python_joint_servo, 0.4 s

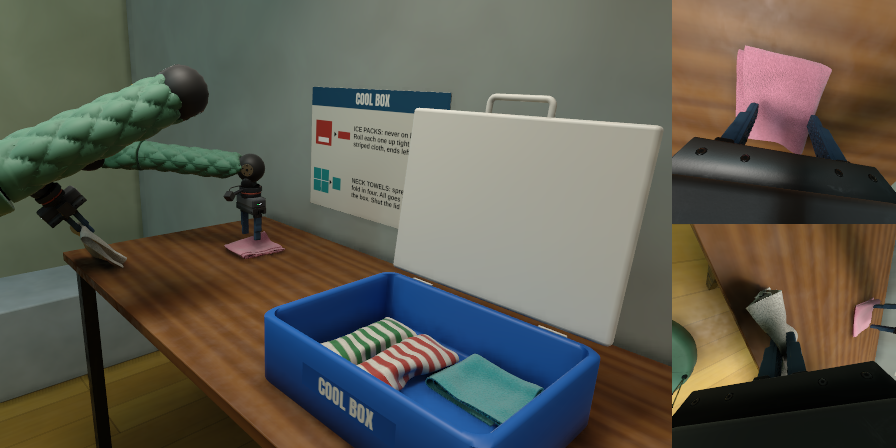R joints 115 14 -110 138 -110 87 43, 515 59 107, 57 -8 -82, 81 -12 58, 9. L joints 93 5 -96 61 95 -86 43, 934 -141 57, 0 0 -100, 22 98 0, 69. Torso joints 532. Camera -76 -1317 525, 74 61 -27, 64 -77 3
right.servo_j([2.015, 0.245, -1.915, 2.401, -1.928, 1.511, 0.755])
right.gripper.move(0.009)
left.servo_j([1.621, 0.081, -1.679, 1.058, 1.659, -1.502, 0.749])
left.gripper.move(0.069)
torso.move(0.532)

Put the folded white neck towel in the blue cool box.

right.servo_j([2.054, 0.387, -1.857, 2.372, -1.752, 1.435, 0.567])
right.gripper.move(0.000)
left.servo_j([1.622, 0.081, -1.678, 1.058, 1.660, -1.503, 0.749])
torso.move(0.531)
